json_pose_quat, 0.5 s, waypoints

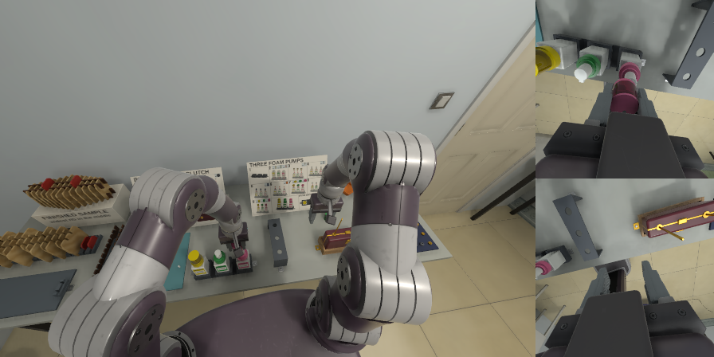R 347 -301 301, 1 0 -100, -17 -99 0, 54. L 360 11 213, 0 0 -100, -10 -100 0, 39. Base. Camera 17 -26 919, 67 -16 -72, -24 -97 0
{"right": {"position": [0.347, -0.301, 0.301], "rotation": [0.002, -0.996, 0.087, -0.002], "gripper": 0.054}, "left": {"position": [0.360, 0.011, 0.213], "rotation": [0.002, -0.999, 0.048, 0.002], "gripper": 0.039}, "base": [0.000, 0.000, 0.000]}

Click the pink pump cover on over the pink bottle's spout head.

{"right": {"position": [0.348, -0.299, 0.301], "rotation": [0.000, -0.996, 0.086, -0.001]}, "left": {"position": [0.361, 0.013, 0.212], "rotation": [0.000, -0.999, 0.048, 0.003], "gripper": 0.036}}
